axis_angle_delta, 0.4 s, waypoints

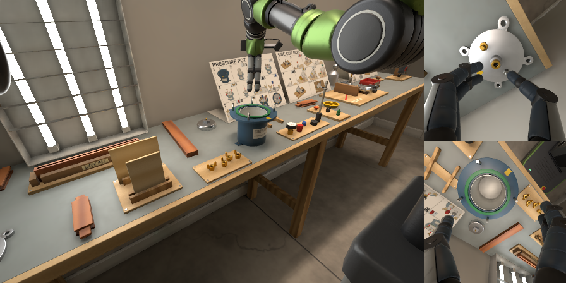R 463 -334 242, 0 0 -100, -74 67 0, 126, tips 0 -80 142, 12 79 144, -12 79 144. L 432 495 85, 2 -3 -100, -70 71 -4, 39, tips 0 29 145, 12 -28 146, -12 -28 146. Base. Camera -69 184 428, 73 -47 -50, -56 -83 -4

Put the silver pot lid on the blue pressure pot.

right position: 0.0 0.0 0.0; thumb: 0.0 -0.1 0.0; index: 0.0 0.0 0.0; middle: 0.0 0.0 0.0
left position: 0.0 -0.1 -0.9; rotation: 0.59 -0.80 0.07 0.2; gripper: 4.0; thumb: 0.0 0.0 0.0; index: 0.0 0.0 0.0; middle: 0.0 0.0 0.0
base: 0.0 0.0 0.0
